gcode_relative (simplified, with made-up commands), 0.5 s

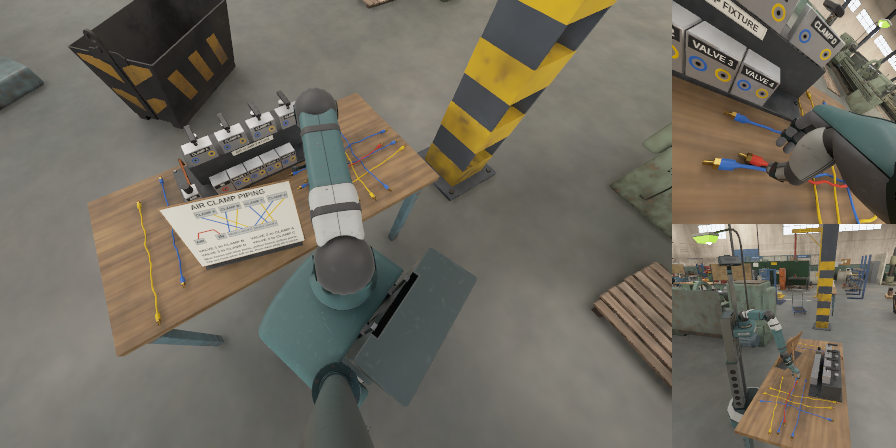R 525 -384 894, 3 5 -100, 70 -71 -1, 27, tips 15 26 124, 21 68 125, 4 67 126. Base. Head -51 63. Camera -21 123 1811, 28 -35 -89, -78 -62 0

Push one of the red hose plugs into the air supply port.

G91 G1 X-0.2 Y-0.6 Z-11.9 A-0.2 B0.0 C0.1 S26.7
